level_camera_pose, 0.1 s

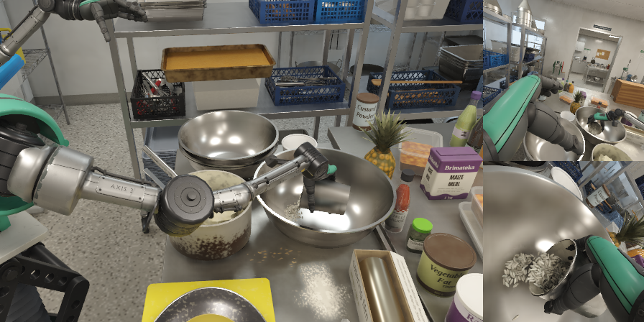R 203 672 846, 14 99 2, 30 -6 95, 90, tips 15 -9 123, 21 101 125, 4 92 125, -12 94 122, -28 97 106. L -315 273 1075, 67 49 -55, -74 41 -53, 96, tips 15 12 123, 21 -106 124, 4 -106 125, -13 -107 122, -28 -104 102. Camera 754, 0 55 83, 100 0 0
R551668461514599502530494595090t500500500i500500500m500500500r500500500l500500500 L421568519567549445426541447096t500500500i500500500m500500500r500500500l500500500

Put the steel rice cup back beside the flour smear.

R551667462514599502530494595075t499525502i500485503m500490499r500498500
